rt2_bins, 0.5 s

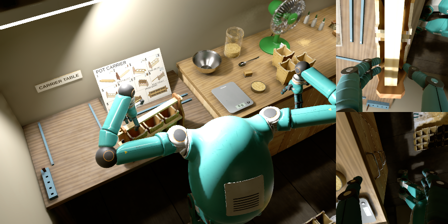R 263 -464 157, -1 0 -100, -100 -9 1, 126, tips 0 -76 146, 12 74 147, -12 74 147. L 272 411 218, 1 0 -100, -92 -40 -1, 47, tips 0 33 145, 12 -32 146, -12 -32 147. Base. Camera -742 448 1443, 64 -14 -75, -24 -97 -2

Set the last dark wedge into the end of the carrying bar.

0 128 128 128 128 128 128 0 128 128 128 128 128 128 128 128 128 127 128 164 128 128 128 160 128 128 128 128 128 128 128 128 128 128 128 128
